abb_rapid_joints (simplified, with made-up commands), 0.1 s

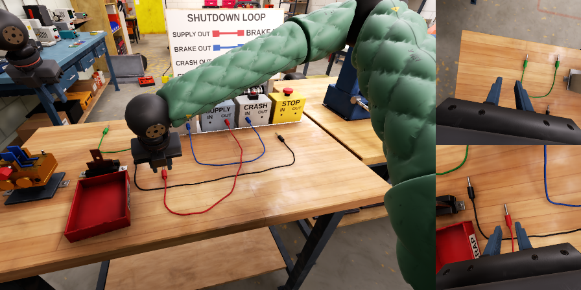R joints 116 30 -111 130 -99 74 -78, 600 -9 56, 35 -1 -94, -2 -100 0, 28. L joints 109 48 -98 96 -89 79 -142, 879 272 181, 32 -6 -95, -17 -98 0, 27. Torso joints 586. Camera 147 -25 441, 77 -25 -59, -31 -95 0
T_ROB_R: MoveAbsJ [115.6,30.2,-110.8,130.3,-98.8,73.7,-78.2], v10, fine, tool0;
T_ROB_R: g_MoveTo 28.3;
T_ROB_L: MoveAbsJ [109.0,48.4,-98.1,96.2,-88.9,79.4,-142.0], v10, fine, tool0;
T_ROB_L: g_MoveTo 27.0;
Set_torso [586.1];

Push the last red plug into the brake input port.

T_ROB_R: MoveAbsJ [114.5,30.1,-111.4,130.1,-100.3,73.4,-77.9], v60, fine, tool0;
